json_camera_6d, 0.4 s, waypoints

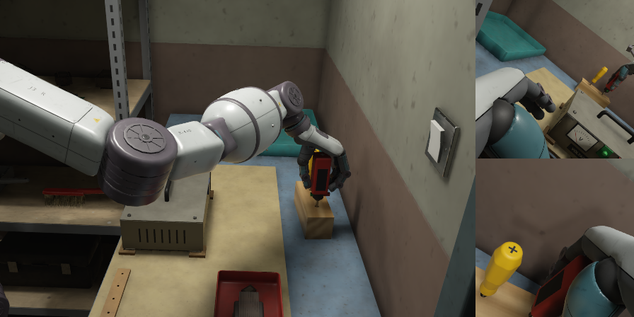R 216 61 1225, -1 90 43, 100 2 -3, 40, tips 19 25 153, 34 85 155, 9 86 155. L -413 -16 1370, 56 69 -46, -78 26 -57, 105, tips 22 5 153, 30 -121 155, 6 -121 154. Base. Camera 1549, 3 -89 -45
{"right": {"position": [0.216, 0.061, 1.225], "rotation": [0.034, -0.433, 0.901, 0.999, 0.022, -0.027], "gripper": 0.040, "thumb": [0.019, 0.025, 0.153], "index": [0.034, 0.085, 0.155], "middle": [0.009, 0.086, 0.155]}, "left": {"position": [-0.413, -0.016, 1.370], "rotation": [0.271, -0.676, -0.685, -0.783, 0.259, -0.566], "gripper": 0.105, "thumb": [0.022, 0.005, 0.153], "index": [0.030, -0.121, 0.155], "middle": [0.006, -0.121, 0.154]}, "base": [0.000, 0.000, 0.000]}

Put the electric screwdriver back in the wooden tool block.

{"right": {"position": [0.217, 0.049, 1.219], "rotation": [0.033, -0.433, 0.901, 0.999, 0.022, -0.027], "gripper": 0.061, "thumb": [0.021, 0.015, 0.153], "index": [0.034, 0.098, 0.155], "middle": [0.009, 0.100, 0.154]}, "left": {"position": [-0.412, -0.017, 1.370], "rotation": [0.269, -0.675, -0.687, -0.786, 0.258, -0.562], "gripper": 0.105, "thumb": [0.021, 0.004, 0.154], "index": [0.030, -0.121, 0.155], "middle": [0.005, -0.121, 0.154]}, "base": [0.000, 0.000, 0.001]}
